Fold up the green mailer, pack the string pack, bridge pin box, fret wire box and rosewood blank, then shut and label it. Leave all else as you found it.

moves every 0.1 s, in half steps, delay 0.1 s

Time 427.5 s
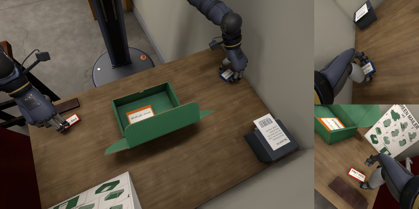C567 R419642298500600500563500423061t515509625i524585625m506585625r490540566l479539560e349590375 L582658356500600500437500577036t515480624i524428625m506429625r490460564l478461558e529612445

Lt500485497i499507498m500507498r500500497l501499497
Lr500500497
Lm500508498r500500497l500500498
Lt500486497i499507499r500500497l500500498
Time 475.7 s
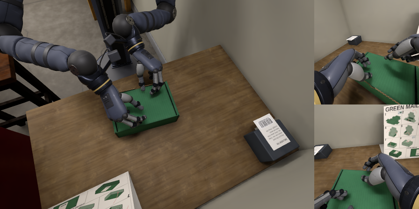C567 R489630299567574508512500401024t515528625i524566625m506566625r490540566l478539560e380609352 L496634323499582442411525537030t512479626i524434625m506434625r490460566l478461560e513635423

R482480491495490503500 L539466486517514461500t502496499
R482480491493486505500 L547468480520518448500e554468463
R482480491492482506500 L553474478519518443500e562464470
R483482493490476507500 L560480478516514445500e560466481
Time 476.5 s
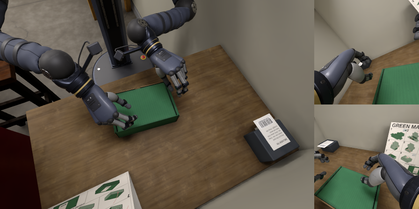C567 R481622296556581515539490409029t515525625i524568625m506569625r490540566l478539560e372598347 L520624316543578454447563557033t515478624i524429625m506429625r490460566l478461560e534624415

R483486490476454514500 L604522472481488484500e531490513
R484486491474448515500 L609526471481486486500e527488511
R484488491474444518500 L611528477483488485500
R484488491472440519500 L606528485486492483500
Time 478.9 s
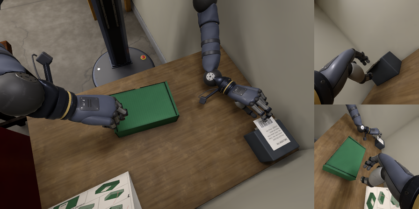C567 R468617290505600494598497521029t515525625i524569625m506569625r490540566l478539560e386581337 L597641301572543445480588543033t515478624i524429625m506429625r490460566l478461560e549611412

L509500492m500505500
L505500497t500496500i500505500m500505500
L502500499t500496500i500505500m500505500
Li500505500m500505500
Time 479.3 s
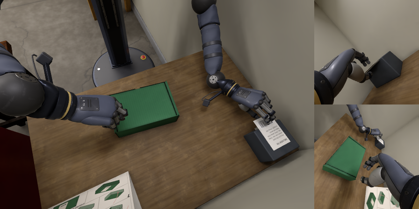C567 R468617290505600494598497521029t515525625i524569625m506569625r490540566l478539560e386581337 L599641299571543445480588543024t515474624i524434625m506434625r490460566l478461560e547610408

Lt500496500i500505500m500506500
Lt500496500i500505500m500506500
Lt500496500i500505500m500506500
Lt500496500i500506500m500506500
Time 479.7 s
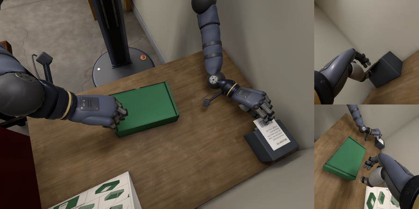C567 R468617290505600494598497521029t515525625i524569625m506569625r490540566l478539560e386581337 L599641298572543445480588543014t515470624i524440626m506441626r490460566l478461560e547609408

Lt500496500i500506500m500506500
Lt500496500i500506500
Lt500496500
Lt500498500i499501499
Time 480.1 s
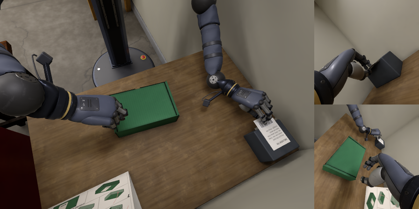C567 R468617290505600494598497521029t515525625i524569625m506569625r490540566l478539560e386581337 L599641298572543445480588543003t515465624i524447626m506448626r490460566l478461560e547609408

Lt500496498i499504498m500503498
Lt501491496i498506497m499505497r500500498l501500498
Lt501487495i498509497m499507496r500500497
Lm499506497l501500497
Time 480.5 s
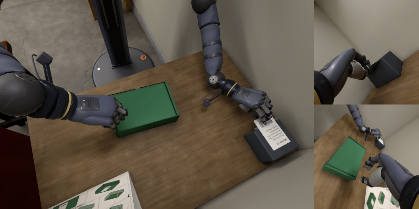C567 R468617290505600494598497521029t515525625i524569625m506569625r490540566l478539560e386581337 L599641298572543445480588543000t515463624i524447626m506450625r490460565l479461559e547609408

Lr500500497l501500497
Lr500500497
Ll500500498
Lr500500497l500500498
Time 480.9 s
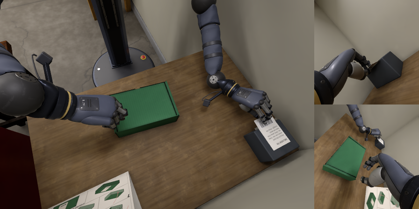C567 R468617290505600494598497521029t515525625i524569625m506569625r490540566l478539560e386581337 L599641298572542445480588542000t515462623i524448626m506451625r490460561l479461556e547609408

L500500500l500500498
L500496500
L500490500r499499498l500499498
L499488503
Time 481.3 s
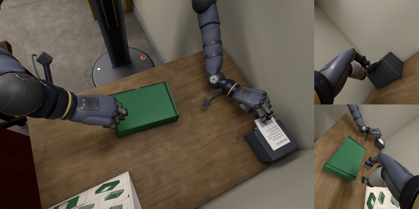C567 R468617290505600494598497521029t515525625i524569625m506569625r490540566l478539560e386581337 L599640298572543445480588543000t515462623i524449625m506451624r491460559l479461553e547609408

L499484503
L498480501m500506497r500499499l500499499
L500476500
L502474499
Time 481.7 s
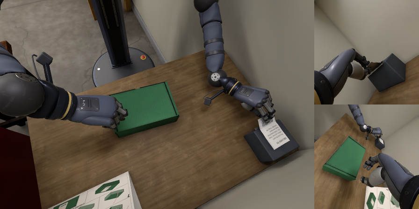C567 R468617290505600494598497521029t515525625i524569625m506569625r490540566l478539560e386581337 L599637298572543445480588543000t515461623i524450625m506451625r490459557l478459552e549609410

L501474497t501490497r500499499l500499499
L497474495
L494474495
L493472493
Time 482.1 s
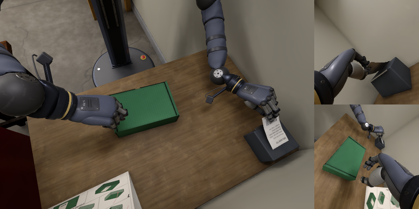C567 R468617290505600494598497521029t515525625i524569625m506569625r490540566l478539560e386581337 L599631298571543445480588543000t515461623i524450625m507451625r490458556l478458551e552608411

L487472492
L484472491e509490499
L488480494e506490498
L495490496
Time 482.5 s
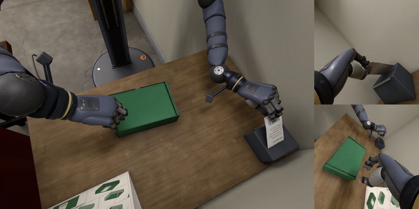C567 R468617290505600494598497521029t515525625i524569625m506569625r490540566l478539560e386581337 L596625296572543445480588543000t515461623i524450625m507451625r490458556l478458551e553607411

hold
R500500500
hold
L492488496489496512500
L483474490473488528500
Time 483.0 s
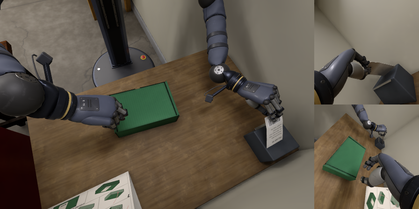C567 R468617290505600494598497521029t515525625i524569625m506569625r490540566l478539560e387581337 L596625295572543445480588543000t515461623i524450625m507451625r490458556l478458551e553606411

L469466487469486533500
L456466489473488528500
L443468491483494517500
L431468494490500507500
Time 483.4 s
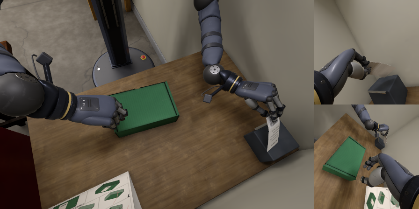C567 R468617289505600494598497521029t515525625i524569625m506569625r490540566l478539560e387581337 L590618293567546442459588523000t515461623i524450625m507451625r490458556l478458551e548608407

L411468498494504499500
L392470499498506497500e481514496
L384478500498506497500e475516493
L386484501498506497500e469516490
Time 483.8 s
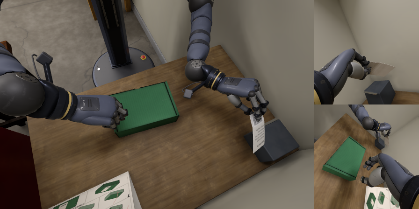C567 R468617290505600494598497521029t515525625i524569625m506569625r490540566l478539560e387581337 L570612292564545438457588519000t515461623i524450625m507451625r490458556l478458551e544611407

L386490504498506497500e462518490
L385492506496506498500e458518488
L385496509496506498500e456520489
L387496512499506498500e454518490
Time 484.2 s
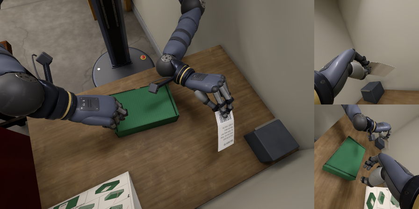C567 R468617290505600494598497521029t515525625i524569625m506569625r490540566l478539560e387581337 L545609293562542434460589519000t515461623i524450625m507451625r490458556l478458551e536615404

L391498515499506498500e455516492
L397498516499506498500e458512492
L404500520501506494500
L408504525504506492500
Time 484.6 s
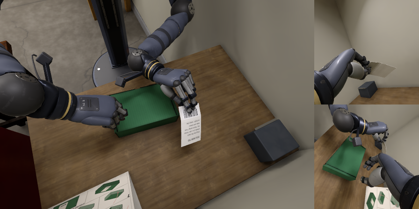C567 R468617290505600494598497521029t515525625i524569625m506569625r490540566l478539560e387581337 L521608296560540431462590520000t515461623i524450625m507451625r490458556l478458551e526618402

L412508531506506488500
L416510536507506485500
L417514542509504484500
L420516546511504480500
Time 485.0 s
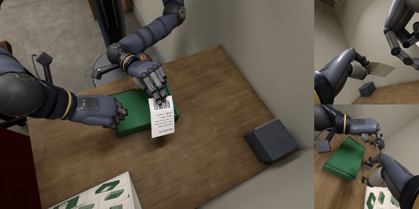C567 R468617290505600494598497521029t515525625i524569625m506569625r490540566l478539560e387581337 L502610302560538430470592525000t515461623i524450625m507451625r490458556l478458551e519622403

L425520549511504478500e481514511
L430520553513504476500e485514513
L452516540510502483500i498505498m499507496r500499500e489510512
hold
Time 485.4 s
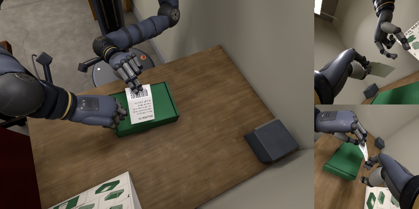C567 R468617290505600494598497521029t515525625i524569625m506569625r490540566l478539560e387581337 L485614313564534431486593534000t515461623i524450625m507451625r490458556l478458551e514625406

L498502501
hold
hold
hold
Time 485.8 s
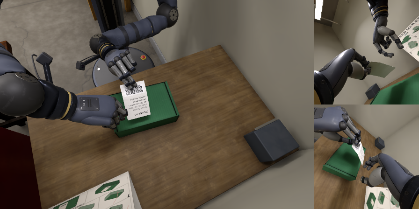C567 R468617290505600494598497521029t515525625i524569625m506569625r490540566l478539560e387581337 L482615315565534432489593535000t515461623i523450625m507451625r490457556l478458551e513626407

L501516502503502493500
L501532502504502488500
L500536500504502488500
L498532501502502489500
